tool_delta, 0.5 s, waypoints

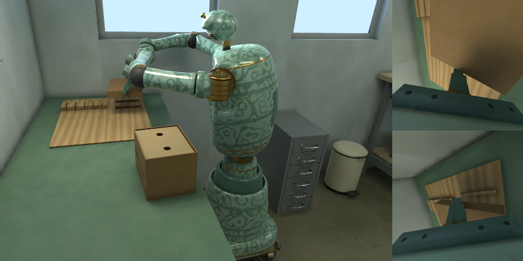R -373 468 1664, -55 84 3, 83 53 18, 0. L -341 475 1422, -52 84 -18, 84 54 8, 0. Base. Camera 617, 2 43 90, 100 -4 0

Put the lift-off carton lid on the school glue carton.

R427496439498504510500 L432482467501508511500
